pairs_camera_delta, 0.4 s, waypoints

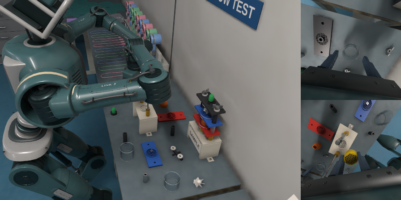R -62 -31 1090, -3 81 59, -55 48 -69, 38. L -32 -87 1381, -3 81 58, 96 -13 23, 74. Base. Camera 790, 3 -81 -58

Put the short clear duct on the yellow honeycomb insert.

R: position x=+39 y=+8 z=+24 rotation rx=+0.0 ry=+0.8 rz=+0.6 grip=-6 | L: position x=+0 y=+0 z=+0 | base forward=+0 left=+0 turn_left=+0.0
